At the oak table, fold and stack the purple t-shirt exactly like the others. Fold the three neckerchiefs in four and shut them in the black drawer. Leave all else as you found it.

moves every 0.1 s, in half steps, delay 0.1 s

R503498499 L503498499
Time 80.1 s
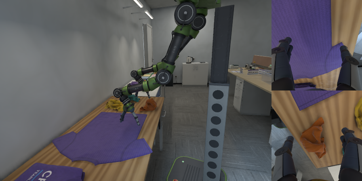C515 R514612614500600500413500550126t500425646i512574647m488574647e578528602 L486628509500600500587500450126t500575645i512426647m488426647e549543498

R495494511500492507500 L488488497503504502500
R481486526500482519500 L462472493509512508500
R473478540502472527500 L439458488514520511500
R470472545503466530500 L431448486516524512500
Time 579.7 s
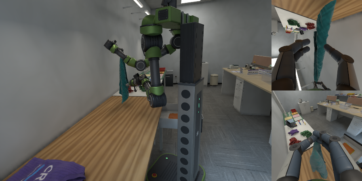C515 R468502662566531569572500431000t500495645i512498646m488504647e515534605 L487583616474537589404500472037t500528646i512474647m488474646e537580489

hold
hold
hold
hold
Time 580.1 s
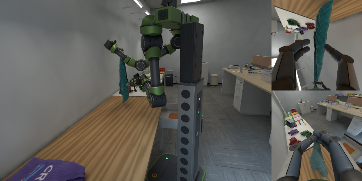C515 R468502662566531569572500431000t500495645i512498646m488504647e515534605 L487583616474537589404500472037t500528646i512474647m488474646e537580489

hold
hold
hold
hold
L513504513502494501500t500496500i500503500m500503500
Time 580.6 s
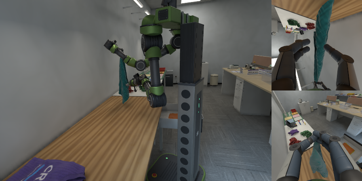C515 R468502662566531569572500431000t500495645i512498646m488504647e515534605 L487583616474537589404500472037t500528646i512474647m488474646e537580489

L522508525502488501500t500497499i500502500m500502500
L528512539503482502500t500491497i500507498m500506498
L527512543503480502500t500498500i500501500m500501500
L525512544506480501500t500494499i500504499m500505499
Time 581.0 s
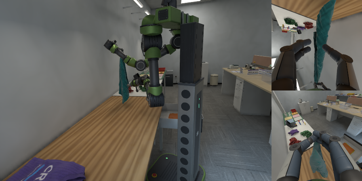C515 R468502662566531569572500431000t500495645i512498646m488504647e515534605 L490585621466535587407500464026t500521644i512479646m488478645e533581495

L523512543506480501500t500501501i500500501m500499501
L520512540505480503500t500502501i500499501m500499501
L519512542503480502500
L516512543503482502500
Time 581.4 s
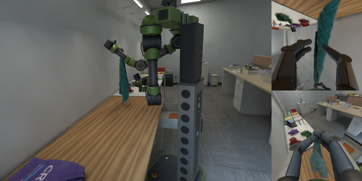C515 R468502662566531569572500431000t500495645i512498646m488504647e515534605 L493587629455532584412500453028t500523645i512478647m488478647e532582505

L513512543503482502500
L507512542503482502500
L503512544503482502500
L498512546502482501500
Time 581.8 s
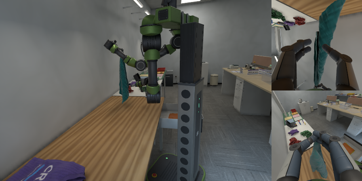C515 R468502662566531569572500431000t500495645i512498646m488504647e515534605 L494589636446529579418500443028t500523645i512478647m488477647e533582516

L495512546502482501500
L492512547502482501500
L490510543502484501500
L494506529502488501500
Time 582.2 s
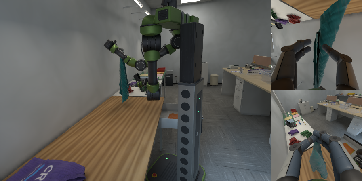C515 R468502662566531569572500431000t500495645i512498646m488504647e515534605 L492592644438528573424500435028t500523645i512478647m488477647e534580529

L498502515
hold
hold
hold
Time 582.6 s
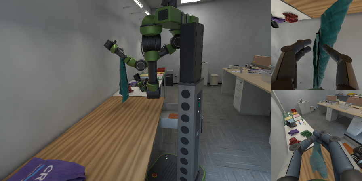C515 R468502662566531569572500431000t500495645i512498646m488504647e515534605 L492592646436528571426500433028t500523645i512478647m488477647e534580532

hold
hold
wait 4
L494504506t500499500i500502500m500501500
L487508513500502500500t500494499i500505499m500505499
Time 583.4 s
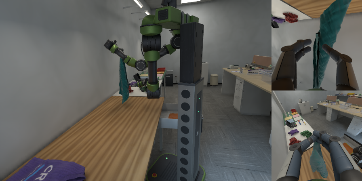C515 R468502662566531569572500431000t500495645i512498646m488504647e515534605 L492592646436528571426500433028t500523645i512478647m488477647e534580532

L483512520t500498500i500502500m500502500
L483512520500504500500t500493498i500505499m500506499
L482512522t500499500i500501500m500501500
L481512519t500501500i500499500
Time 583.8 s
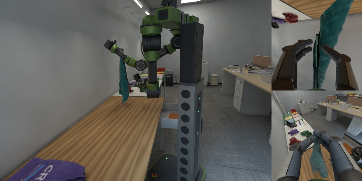C515 R468502662566531569572500431000t500495645i512498646m488504647e515534605 L489594649437528572425500434018t500518644i512482646m488482646e533579535

L483512520500502500500t500503501
L483512520500502500500
L489508514
L494504506
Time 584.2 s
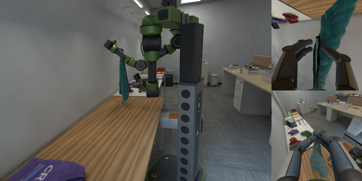C515 R468502662566531569572500431000t500495645i512498646m488504647e515534605 L485596653438528573424500435022t500520645i512480646m488482646e533578538

hold
hold
hold
hold
L497500505
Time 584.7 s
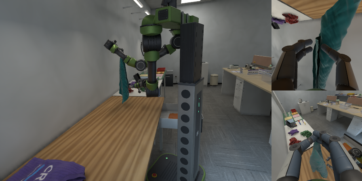C515 R468502662566531569572500431000t500495645i512498646m488504647e515534605 L485597653438528573424500435022t500520645i512480646m488482646e532578538

L493502512
L488504516
L487506518
L488506516
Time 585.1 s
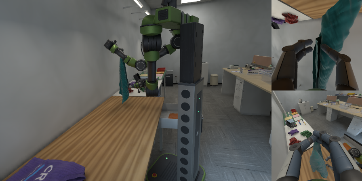C515 R468502662566531569572500431000t500495645i512498646m488504647e515534605 L483598656438528573424500435022t500520645i512480646m488482646e532577540

L488506516
L488504516
L488504516
hold
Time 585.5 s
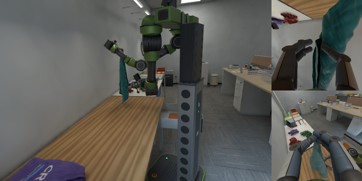C515 R468502662566531569572500431000t500495645i512498646m488504647e515534605 L480599659438528573424500435022t500520645i512480646m488482646e531576543

L497502505
hold
hold
hold
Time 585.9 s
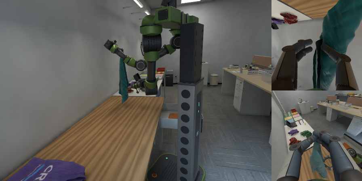C515 R468502662566531569572500431000t500495645i512498646m488504647e515534605 L480599659438528573424500435022t500520645i512480646m488482646e531576544

hold
L499498497t500497500i500504500m500503500
Lt500496500m500504500
L497500498t500496500i500504500
L497500498t500496500i500504500m500504500
L497500498t500496500i500504500m500504500
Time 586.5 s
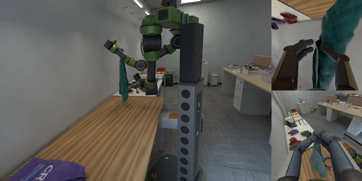C515 R468502662566531569572500431000t500495645i512498646m488504647e515534605 L479599659438528573424500435014t500516645i512484646m488485646e531576544

L497500498t500496500i500504500m500504500
L497500498t500496500i500505500m500504500
L497500498t500496500i500505500m500504500
Lt500496500i500505500m500504500
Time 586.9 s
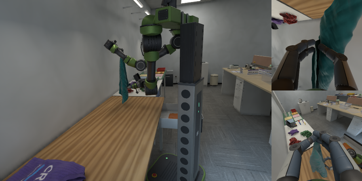C515 R468502662566531569572500431000t500495645i512498646m488504647e515534605 L478600659438528573424500435004t500511645i512489646m488490646e531576544

Lt500496500i500505500m500504500
Lt500496500i500505500m500504500
L501498498t500496500i500505500m500504500
Lt500496500i500505500m500504500
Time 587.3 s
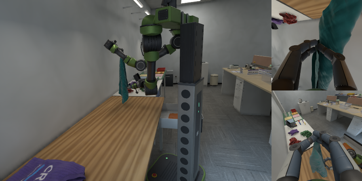C515 R468502662566531569572500431000t500495645i512498646m488504647e515534605 L478600659438528573424500435000t500507645i512495647m488494647e531576544

Lt500495500i500505500m500505500
Lt500498499i500502499m500502499
Lt500489495i500509496m500510496
Lt500480489i500515492m500517492
Lt500475485i500520489m500521489
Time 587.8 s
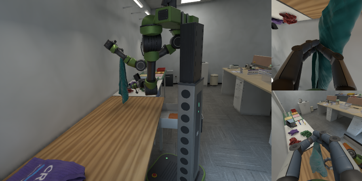C515 R468502662566531569572500431000t500495645i512498646m488504647e515534605 L478600659438528573424500435000t500504646i512499647m488495647e531576544

hold
hold
hold
Lt500479487
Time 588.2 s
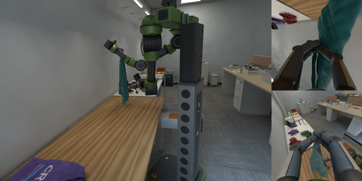C515 R468502662566531569572500431000t500495645i512498646m488504647e515534605 L478600659438528573424500435000t500502645i512500646m488496647e531576544

hold
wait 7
L502498497499502502500
R500498504 L508496484502510501500
R496500510 L515494469503518502500
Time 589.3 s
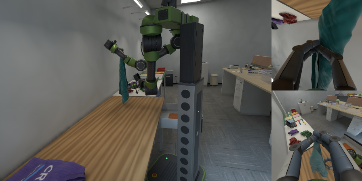C515 R468502662566531569572500431000t500495645i512498646m488504647e515534605 L478599659438528574423500436000t500502644i512500646m488496647e531577542

R496500514499498502500 L517492457503524502500
R496500514 L515488453503528502500
R498502515498498503500 L512486454503528502500
R499504516 L510482454503528502500
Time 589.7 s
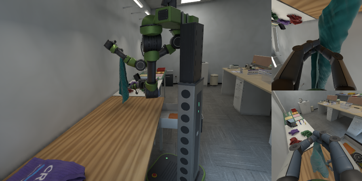C515 R467502664565532569573500432000t500495645i512498646m488504647e514533607 L481598652449526582415500447000t500502644i512500646m488496647e531581528

R500504514497498501500 L508480458503528502500
R502504515497498501500 L504480460505528503500
R502504513499496502500 L501480461505526503500
R504506512498496503500 L498478461503526502500
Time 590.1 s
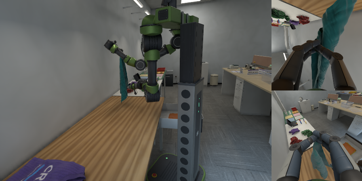C515 R466503667564533569573499432000t500495645i512498646m488504647e515533608 L482595646463524590408500462000t500502644i512500646m488496647e531582515

R505506510498494503500 L490476459497524501500
R507506511495492504500 L481472458494520499500
R509506512494488506500 L469468452490518496500
R511508512492488505500 L457466448490516496500
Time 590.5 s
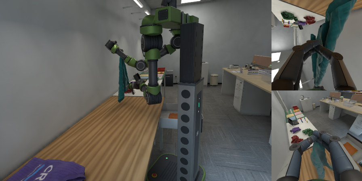C515 R466504669561536571576500435000t500495645i512498646m488504647e516535609 L480591639476526594403500475000t500502644i512500646m488496647e533582507

R513510513492486505500 L447464441488516497500
R514510511492488505500 L439460439488516497500
R514510511494488506500 L432456439488516497500
R514512511494488506500 L428454441488516497500
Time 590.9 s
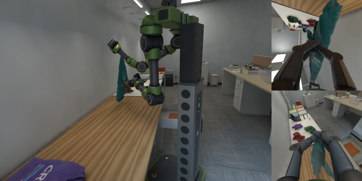C515 R468506671554541574581499441000t500495645i512498646m488504647e518539610 L470585629485533593401501484000t500502644i512500646m488496647e535582504

R514514511494486506500 L428454446488516497500
R515516510492486505500 L430454449488516497500
R517518506493480503500 L433454456488514497500
R518518502492474502500 L435450464489510498500
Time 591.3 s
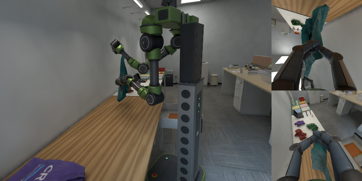C515 R470509673546545576585500448000t500495645i512498646m488504647e522544611 L458578620495540592400503493000t500502644i512500646m488496647e532582509

R519520496492468502500 L434448470489506498500
R521522492491466504500 L431444474489504498500
R524524489491464504500 L429442477489504498500
R525526487491466504500 L429442482489504498500
